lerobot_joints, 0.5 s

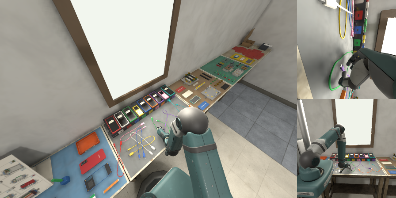R joints -63 56 131 -64 -57, 299 417 11, 68 21 -71, -25 97 5, 13, tips 17 27 106, 17 67 108, 6 44 74. Torso joints 698. Base. Head 52 50. Camera -13 234 825, 40 51 -77, 79 -62 0
{"j1.pos": -62.6, "j2.pos": 56.0, "j3.pos": 130.5, "j4.pos": -64.3, "j5.pos": -56.5, "grip.pos": 13, "thumb_x.pos": 17.2, "thumb_y.pos": 27.4, "thumb_z.pos": 106.0, "index_x.pos": 17.4, "index_y.pos": 66.7, "index_z.pos": 107.5, "middle_x.pos": 6.4, "middle_y.pos": 43.9, "middle_z.pos": 74.5, "t1.pos": 697.9, "forward.pos": 0.0, "left.pos": 0.0, "turn_left.pos": 0.0, "pan.pos": 52.0, "tilt.pos": 50.0}

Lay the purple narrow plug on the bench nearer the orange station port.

{"j1.pos": -62.5, "j2.pos": 58.1, "j3.pos": 129.3, "j4.pos": -65.2, "j5.pos": -56.5, "grip.pos": 13, "thumb_x.pos": 17.2, "thumb_y.pos": 27.3, "thumb_z.pos": 106.0, "index_x.pos": 17.4, "index_y.pos": 65.7, "index_z.pos": 107.5, "middle_x.pos": 6.4, "middle_y.pos": 43.9, "middle_z.pos": 74.6, "t1.pos": 697.8, "forward.pos": 0.1, "left.pos": 0.0, "turn_left.pos": 0.0, "pan.pos": 52.0, "tilt.pos": 50.0}
